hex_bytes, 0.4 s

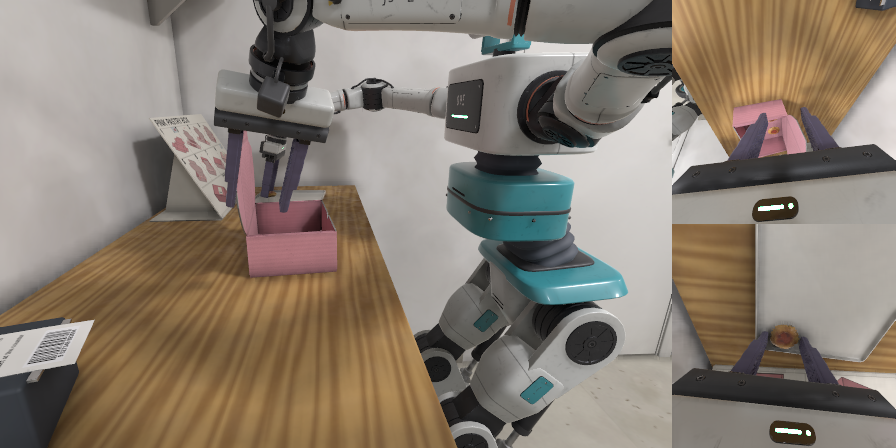R -231 271 1229, -24 97 2, -7 0 -100, 59. L -111 124 517, -28 86 42, -95 -18 -25, 62. Base. Camera 290, 0 30 95, 100 1 0

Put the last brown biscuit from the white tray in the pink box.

8017FF80E800800800988800800800800800800840800800800
